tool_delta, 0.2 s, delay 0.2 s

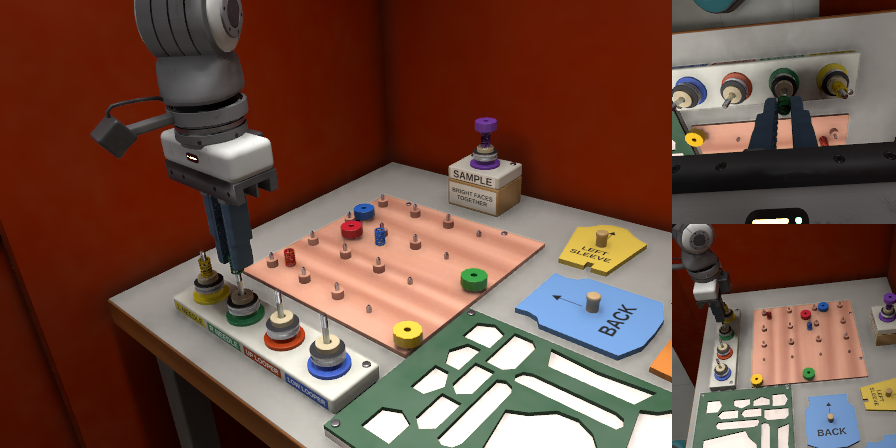R -125 281 517, 0 100 0, -71 0 71, 12. Base. Camera 368, -4 45 89, 100 9 0

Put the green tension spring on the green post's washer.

R500500510500500500496 B500500500
